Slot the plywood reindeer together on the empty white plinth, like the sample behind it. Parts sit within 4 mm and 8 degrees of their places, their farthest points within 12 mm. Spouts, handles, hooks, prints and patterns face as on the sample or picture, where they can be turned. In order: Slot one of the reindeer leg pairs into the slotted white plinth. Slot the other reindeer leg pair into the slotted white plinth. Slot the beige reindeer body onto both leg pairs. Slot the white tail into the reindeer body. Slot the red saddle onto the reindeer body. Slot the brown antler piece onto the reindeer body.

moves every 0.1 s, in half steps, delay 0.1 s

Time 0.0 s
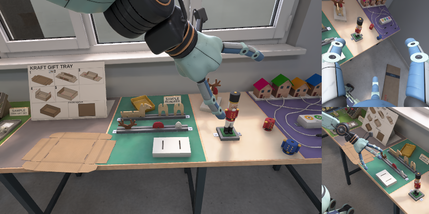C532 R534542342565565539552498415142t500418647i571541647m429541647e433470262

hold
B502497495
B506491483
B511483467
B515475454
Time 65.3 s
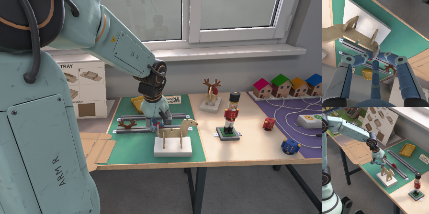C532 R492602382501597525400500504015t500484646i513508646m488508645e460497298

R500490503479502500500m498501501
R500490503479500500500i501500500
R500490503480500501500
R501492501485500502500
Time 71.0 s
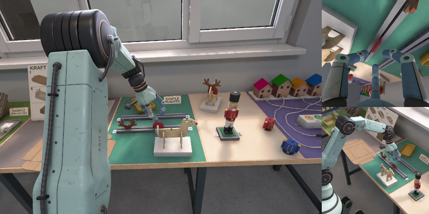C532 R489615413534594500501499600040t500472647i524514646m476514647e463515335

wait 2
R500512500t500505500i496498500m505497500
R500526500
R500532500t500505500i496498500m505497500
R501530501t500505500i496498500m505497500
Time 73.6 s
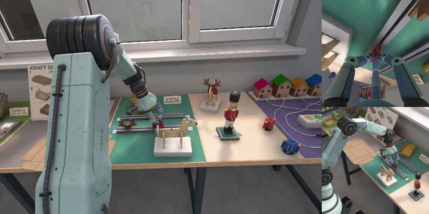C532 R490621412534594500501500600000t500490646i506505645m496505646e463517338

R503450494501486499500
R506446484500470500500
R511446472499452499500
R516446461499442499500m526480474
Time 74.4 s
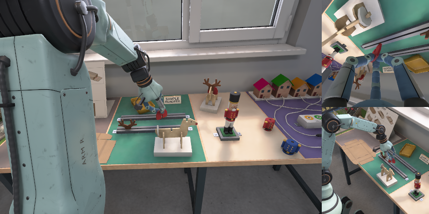C532 R495598400529593521441500581000t500490646i506505645m496505646e463502312

R526472438497438497500
R525478442497438497500
R524486446496438499500
R519494458497442497500
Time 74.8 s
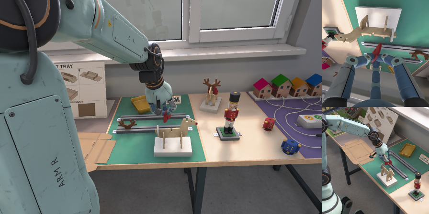C532 R501592387518593532411501546000t500490646i506505645m496505646e459497295

R514502469497448497500
R509508478497456497500
R506510487499466499500m525479474
R504516493499480499500
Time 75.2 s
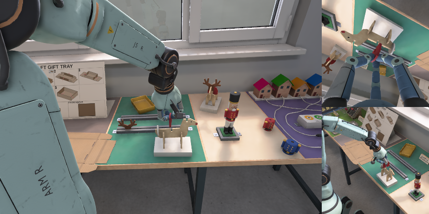C532 R504593381507593536401504509000t500490646i506505645m496505646e457496292

R501520499
R500514500
hold
hold
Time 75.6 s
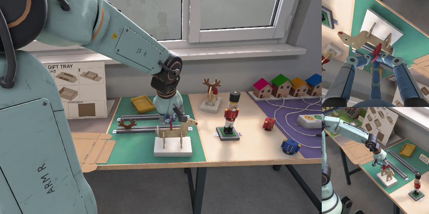C532 R505596380506593536400504506000t500490646i506505645m496504646e458496294

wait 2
R501500501
R501502501503500500500t501527481m525479475
R501506501
R500510500501500499500
R500512500
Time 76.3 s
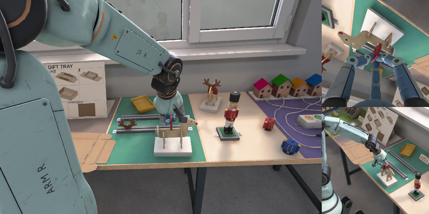C532 R505596380506593537400504507000t500490646i506505645m496505646e458496294

R500512500
R501510501
R501510501t501527481m524478475
R500514500
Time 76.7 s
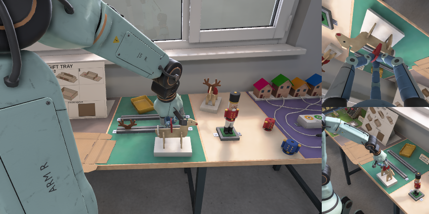C532 R505599380507593537400505507000t500490646i506505644m496505646e458497295

R500514500
R500514500
R500516500
R500516500
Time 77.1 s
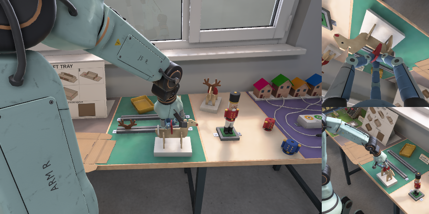C532 R505601380507593537400505507000t500490646i506505644m495505646e459497296

R500514500
R500514500
R501514501
R501514501
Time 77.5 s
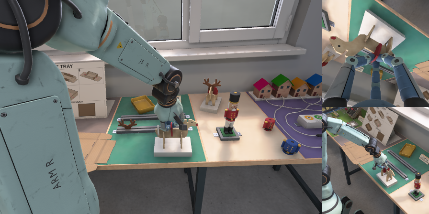C532 R505603380507593537400505507000t500490646i506505644m495504646e460497297

R500516500
R500516500
R500516500t501527481m523477475
R501500501500500500500
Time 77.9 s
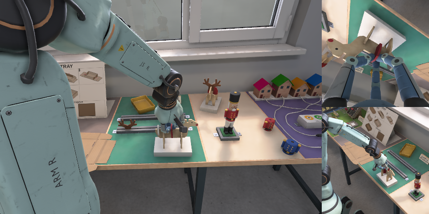C532 R505605380508592537400505507000t500491645i506505644m495505646e460497298

Rt500525483m529481472
hold
hold
hold
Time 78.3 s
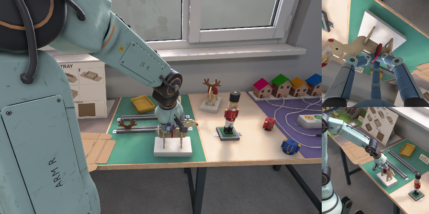C532 R505605380508593537400505507000t500491645i506505644m496505646e460497298

hold
Rt500524484i474483477m527481474
R500502500t500512494i486491491m514490490
Rt500499500i500500501m500500501
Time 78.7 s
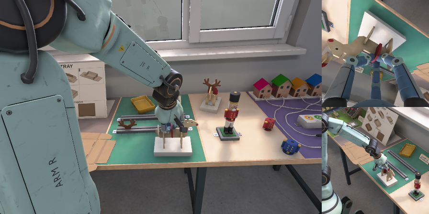C532 R506605380508593537400505507000t500490646i506505645m495505646e460497298

R500504500t500498500i502501500m498501500
Rt500496499i503502499m497502499
Rt500489499i511505500m488506499
Rt500480500i515507501m483508500
Rt500479501i516507502
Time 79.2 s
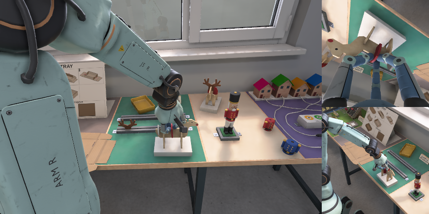C532 R505605380508593537400505507010t500485645i509508644m491508646e460497298

R499498499t500483501i509504502m491504501
R497490497501500499500t500490501
R496478496
R494464497501502499500t500498501i501500500m499500500
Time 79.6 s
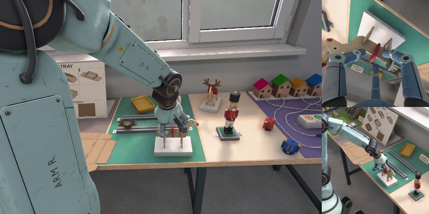C532 R505604380508592537400506507044t500464646i523514647m477514647e460497297

R492458500501508501500t500507501
R483464507499524504500t500510500
R474474517497540506500
R456484531496550507500
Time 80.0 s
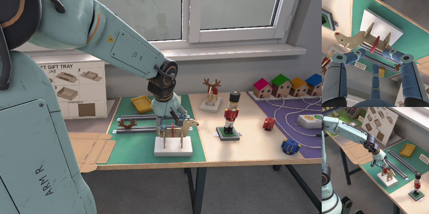C532 R503596380510592537401505515043t500468647i524514647m476514647e457496292

R441488542496556507500
R429498552496558510500t500501500
R421506558496558510500
R416514561498558509500
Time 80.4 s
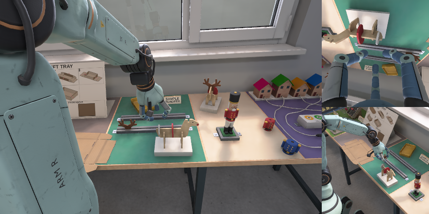C532 R490594389517594528415500552040t500472646i524514647m476514647e460496295

R411520563498560509500
R416526561496560510500
R420532560498558511500
R428536554499556510500
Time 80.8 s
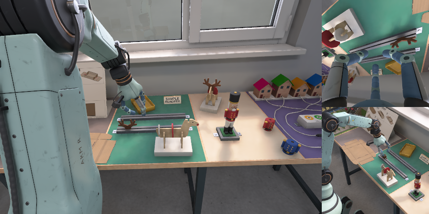C532 R471599402521596516446498584040t500472646i524514647m476514647e460502312

R439540545498556509500
R454538534498552509500
R469538523498544509500
R484540512499528507500
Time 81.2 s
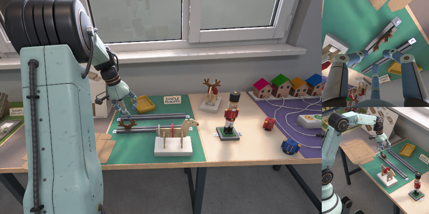C532 R457607411519598504485499599040t500472646i524514647m476514647e456511329

R495544506500514503500
R499536501
R500526500
R500512500
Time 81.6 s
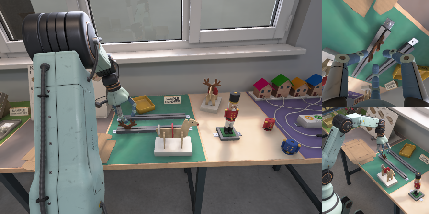C532 R455616413517598501499499600040t500472646i524514647m476514647e455515335

hold
R500500500
hold
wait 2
R500512500t500505500i495497500m504497500
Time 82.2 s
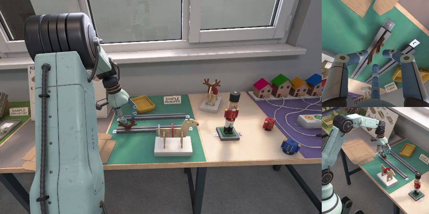C532 R455618413517599501499499600040t500472646i524514647m476514647e455516335

R500524500
R500530500t500505500m504497500
R500532500t500505500i495497500m504497500
R500526500t500505500i495497500m504498500
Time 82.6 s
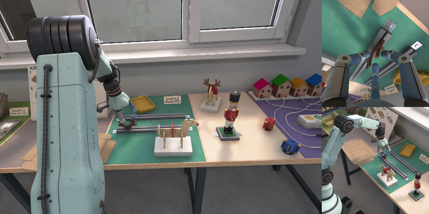C532 R455622413517599501499499600031t500477646i520511647m479512647e455517337

R500518500t500505500i495497500m505498500
R500510500t500505500i495497500m505498500
R500504500t500505500i495497500m505497500
Rt500505500i495497500m504497500
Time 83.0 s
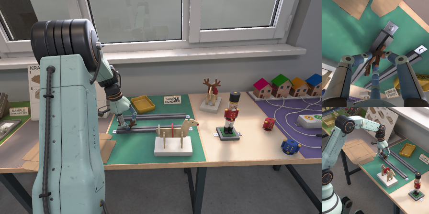C532 R455626413517599501499499600019t500483646i515508647m484509647e455518338

Rt500505500i495497500m505497500
Rt500505500i495497500m505497500
Rt500499500i499499500m505497500
Rt500499499i500500499m505497499
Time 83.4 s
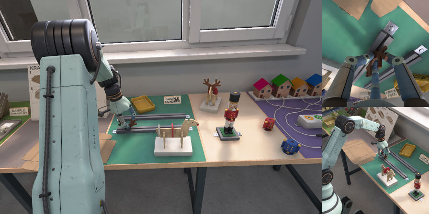C532 R455626413517599501499499600009t500488647i510506648m489506647e455518338

Rm506496499
Rt500508497i491495495m507495496
Rt500519491i479487486m518489487
Rt500527484i470482476m527484475
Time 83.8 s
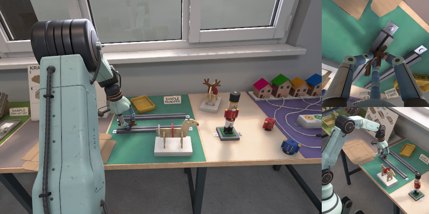C532 R455626413517599501499499600005t500486647i509505646m494504647e455518338

Rt500528482i470482474m529482472
Rt500527482i471482473m529482472
hold
R501496501t500526483
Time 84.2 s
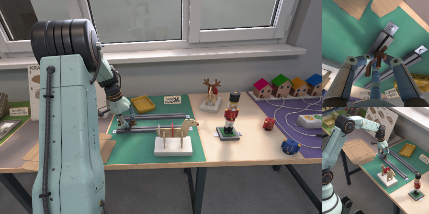C532 R455626413517599501499499600000t500489646i505504645m495504646e455518338

R501484501
R503470503501500499500
R506462500501494499500
R511460497501486499500
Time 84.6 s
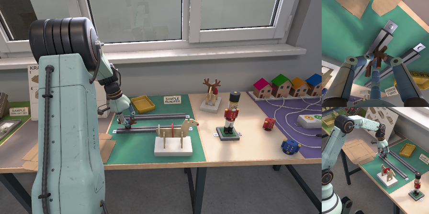C532 R455623413517598501499499600000t500489646i505504645m495504646e455517337

R526460486500470500500
R545456476500454500500
R566450465500448500500
R580446456499446499500
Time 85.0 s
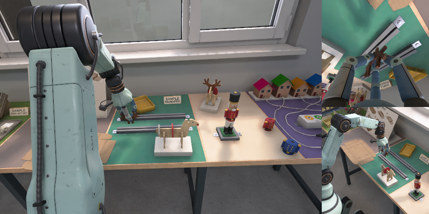C532 R461614411517598506477498597000t500489646i505504645m495504646e458511329

R588446453499448499500
R589448454497452500500
R591450452497454500500
R594450452499452499500
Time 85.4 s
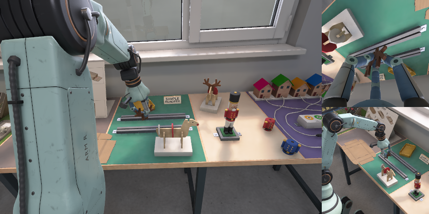C532 R480602401513598513442497581000t500489646i505504645m495504646e462503315

R594454452499452499500
R592458451497452497500
R591460452497448497500
R588464455499444499500
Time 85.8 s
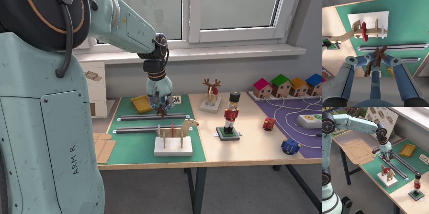C532 R501591391508598517417498555000t500489646i505504645m495504646e463499305

R575476465500448497500
R555488474500454497500
R534498482499462499500
R521504489499470499500
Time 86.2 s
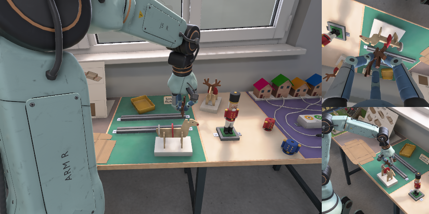C532 R517585383503598519402499520000t500489646i505504645m495504646e465499304

R510512495499484499500
R504518498499494499500
R500514500
hold
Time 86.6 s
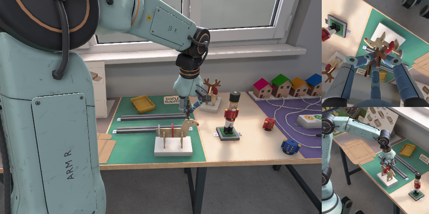C532 R520588381501598519400500506000t500489646i505504645m495504646e466499306

hold
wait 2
R501500501
R504502501501498501500
R506502503501496501500
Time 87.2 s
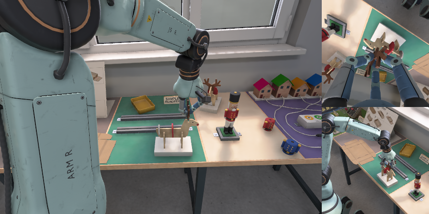C532 R520588381501598519400500506000t500489646i505504645m495504646e466499306

R506502503500496500500
R503502503500496500500
R501504501
R500506500
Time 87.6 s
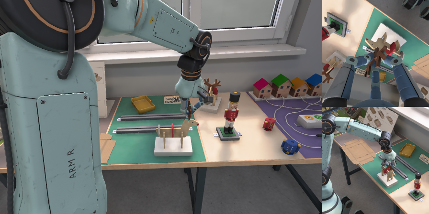C532 R521589382500598519400499503000t500489646i505504645m495504646e467500307

R500508500
R500508500
R500508500
R500508500
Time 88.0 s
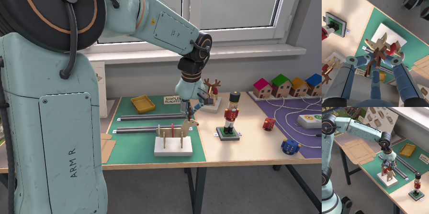C532 R521590382500598519400499502000t500489646i505504645m495504646e468500307

R500508500
R499508499
hold
hold
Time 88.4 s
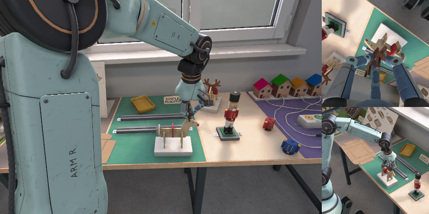C532 R521591382500598519400499502000t500489646i505504645m495504646e468500307

R500506500
hold
hold
R500504500500500503500
R503504500499500510500
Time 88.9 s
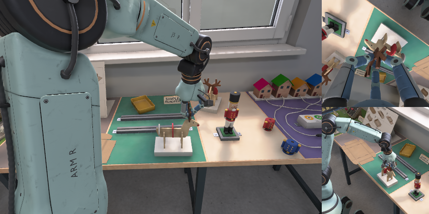C532 R522591382500598519400500502000t500489646i505504645m495504646e468500307

R504506498499500516500
R503508500501500514500
R500510500
hold
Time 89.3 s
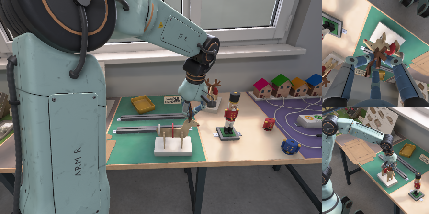C532 R522591382492598520400491502000t500489646i505504645m495504646e471501310

R497512500
hold
Rt500526483
hold
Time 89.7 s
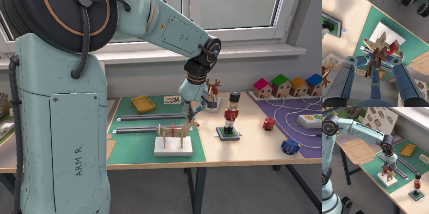C532 R522592382492598520400491502000t500489646i505504645m495504646e471501310

hold
R500512500499500510500
R503512500500500518500
R503514500499500516500
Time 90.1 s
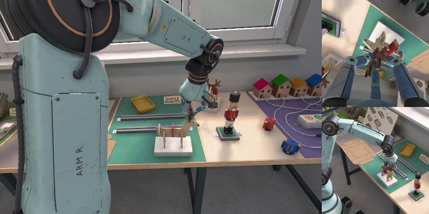C532 R523592382488597520401487502000t500489646i505504645m495504646e471501310

R499516499
R494516500
R494518500
Ri472482474
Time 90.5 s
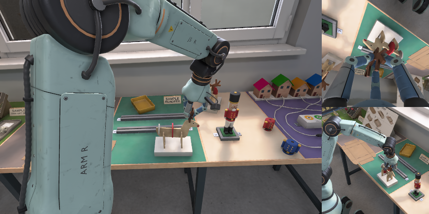C532 R523592382484597521401483502000t500489646i505504644m495504646e474502312

hold
R497514500
hold
hold
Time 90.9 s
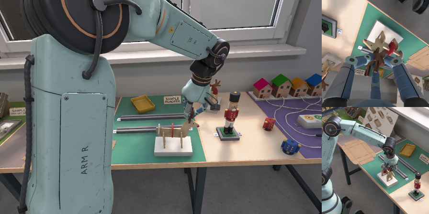C532 R523593382484597520401483502000t500489646i504504644m495504646e474502312

R496512499501500501500
R497510497504500501500
R497510497507500501500
R497510497510502501500
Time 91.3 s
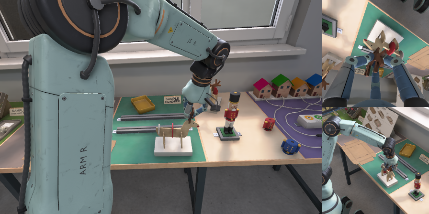C532 R523593382484596523401483502000t500489646i504504644m495504646e473502311

R498510496511502502500
R497510495513500504500
R497510495513500504500
R497510495513502504500
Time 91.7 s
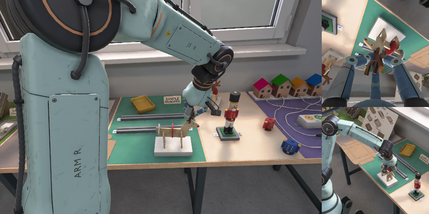C532 R523593381483593532402482501000t500489646i504504644m495504646e472501309

R497510497511502502500
R497508497509500502500
R499508499506500503500
hold
